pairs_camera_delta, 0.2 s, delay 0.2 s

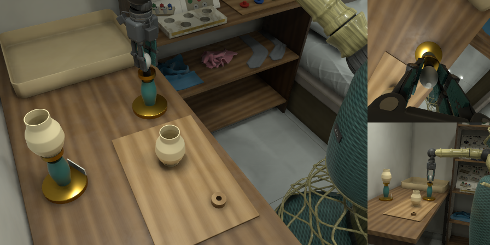R -119 -192 1047, 0 71 70, 71 -50 49, 31. Base. Camera 1597, 0 -71 -70

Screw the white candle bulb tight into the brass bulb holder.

position x=+1 y=+1 z=+1 rotation rx=+0.6 ry=+35.1 rz=+35.1 grip=-2 | base forward=+0 left=+0 turn_left=+0.0
